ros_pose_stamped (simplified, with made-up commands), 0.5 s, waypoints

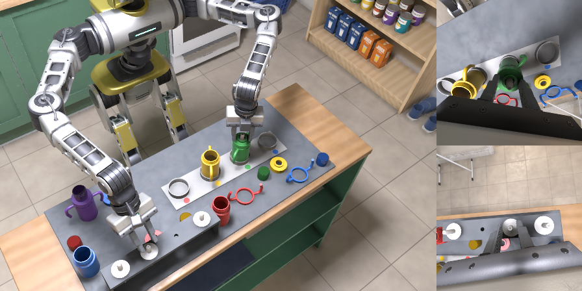R 670 -333 163, 45 7 -89, 14 -99 -1, 31. L 508 104 129, 1 0 -100, 56 83 0, 42. Base. Camera 1141 -494 1185, -48 38 -79, 58 81 4
right_pose: {position: {x: 0.6696, y: -0.3327, z: 0.1634}, orientation: {x: -0.970, y: -0.066, z: -0.234, w: 0.018}}
right_gripper: {position: 0.0306}
left_pose: {position: {x: 0.5079, y: 0.1042, z: 0.1285}, orientation: {x: 0.295, y: 0.956, z: 0.000, w: 0.007}}
left_gripper: {position: 0.0419}
base: {forward: 0.0000, left: 0.0000, turn_left: 0.000}

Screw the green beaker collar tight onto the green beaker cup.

right_pose: {position: {x: 0.6739, y: -0.3313, z: 0.1449}, orientation: {x: -0.970, y: -0.066, z: -0.232, w: 0.019}}
left_pose: {position: {x: 0.5075, y: 0.1061, z: 0.1226}, orientation: {x: 0.302, y: 0.953, z: 0.003, w: 0.001}}
left_gripper: {position: 0.0418}
base: {forward: -0.0001, left: 0.0000, turn_left: 0.000}
